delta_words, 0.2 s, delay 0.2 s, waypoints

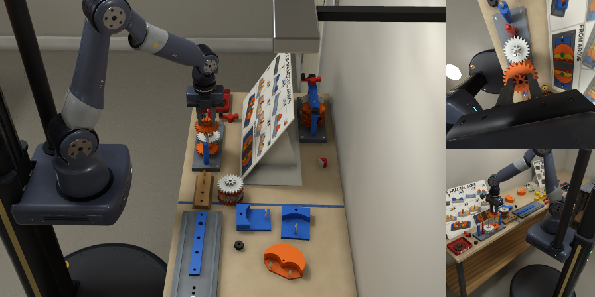R -76 1079 1340, 0 100 1, 100 0 1, 30. Base. Camera 2022, -2 67 75, 100 2 0

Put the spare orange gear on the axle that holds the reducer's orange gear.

R down 20 close 10 B500500500
